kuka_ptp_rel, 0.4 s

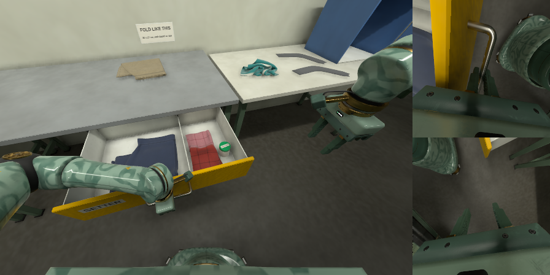R joints 139 68 -124 122 -110 101 -79, 424 -326 966, 1 0 -100, 99 12 0, 50. L joints 71 38 -98 131 83 -107 -123, 330 133 745, 9 3 -100, -95 -28 -10, 12. Torso joints 248. Base. Head 0 50. Camera 181 0 1277, 64 0 -77, 0 -100 0

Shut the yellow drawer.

L: PTP_REL {A1 0.62, A2 0.57, A3 0.49, A4 -1.79, A5 -1.86, A6 0.29, A7 -2.17}
L: GRIP(8.2)
